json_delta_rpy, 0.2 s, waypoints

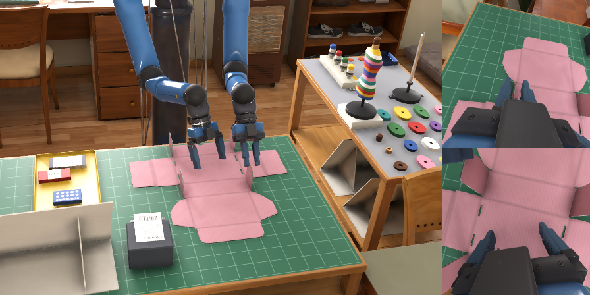R 659 -4 41, 40 17 -90, 40 -92 1, 94. L 766 107 97, 70 -1 -71, -1 -100 0, 24. Base. Camera 2184 -420 1190, -79 23 -57, 24 97 6

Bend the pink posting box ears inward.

{"right": {"position": {"x": 0.7, "y": 0.1, "z": -0.9}}, "left": {"position": {"x": 0.9, "y": 0.3, "z": -0.8}}, "base": {"forward": 0.1, "left": 0.0, "turn_left": 0.0}}
